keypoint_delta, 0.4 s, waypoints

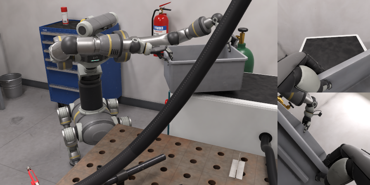R 151 457 1418, 62 78 -8, 79 -60 13, 0, tips 14 31 104, 18 43 104, 6 43 104, -10 44 103, -23 50 91. L 523 462 1584, -15 85 -50, -99 -16 3, 0, tips 13 -31 104, 18 -42 105, 5 -41 103, -11 -40 103, -23 -40 92. Camera 784, -1 41 91, 100 2 0

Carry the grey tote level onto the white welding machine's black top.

R543497548505497505504497506t506540473i498480489m499492495r501494497l500499500 L536497565506502499506501501t507458472i497521489m500511493r504511494l501501499
